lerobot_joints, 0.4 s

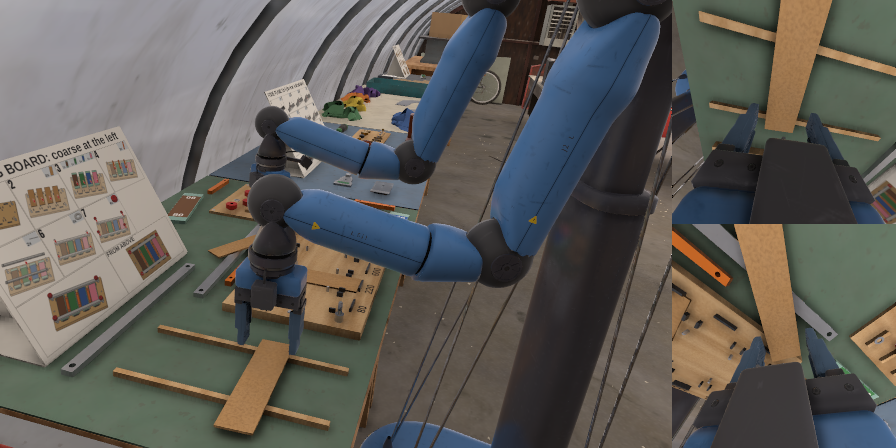R joints 11 10 96 0 -106 -44, 486 -293 64, 0 0 -100, 55 -83 0, 59. L joints -6 7 98 0 -105 79, 476 174 57, 0 0 -100, 96 -29 0, 70. Torso joints 724. Base. Camera 481 842 530, -13 -92 -38, -99 10 9
{"right_j1.pos": 10.7, "right_j2.pos": 9.8, "right_j3.pos": 96.0, "right_j4.pos": -0.2, "right_j5.pos": -106.0, "right_j6.pos": -44.3, "right_grip.pos": 63, "left_j1.pos": -6.0, "left_j2.pos": 7.1, "left_j3.pos": 98.3, "left_j4.pos": 0.0, "left_j5.pos": -105.4, "left_j6.pos": 79.4, "left_grip.pos": 74, "t1.pos": 723.6, "forward.pos": 0.0, "left.pos": 0.0, "turn_left.pos": 0.0}

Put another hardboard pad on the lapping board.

{"right_j1.pos": 9.4, "right_j2.pos": 14.7, "right_j3.pos": 88.3, "right_j4.pos": 0.3, "right_j5.pos": -108.6, "right_j6.pos": -42.4, "right_grip.pos": 66, "left_j1.pos": -6.0, "left_j2.pos": 7.1, "left_j3.pos": 98.3, "left_j4.pos": 0.0, "left_j5.pos": -105.4, "left_j6.pos": 79.4, "left_grip.pos": 74, "t1.pos": 723.6, "forward.pos": 0.0, "left.pos": 0.1, "turn_left.pos": 0.0}
